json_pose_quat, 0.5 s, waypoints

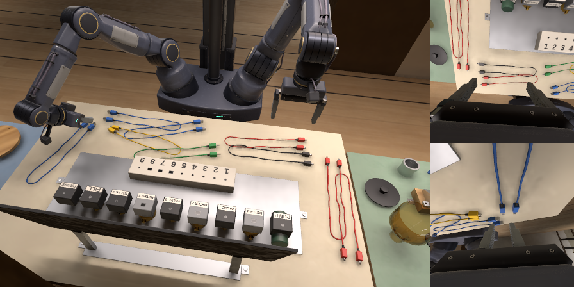R 370 -427 66, -68 18 -71, -25 -97 0, 31. L 411 300 233, 0 0 -100, -1 -100 0, 110. Base. Camera 1046 137 797, -65 -7 -75, -14 99 3
{"right": {"position": [0.370, -0.427, 0.066], "rotation": [0.047, -0.917, 0.116, 0.380], "gripper": 0.031}, "left": {"position": [0.411, 0.300, 0.233], "rotation": [0.001, 1.000, -0.005, -0.001], "gripper": 0.110}, "base": [0.000, 0.000, 0.000]}

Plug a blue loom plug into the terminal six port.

{"right": {"position": [0.367, -0.430, 0.019], "rotation": [0.046, -0.919, 0.107, 0.377]}}
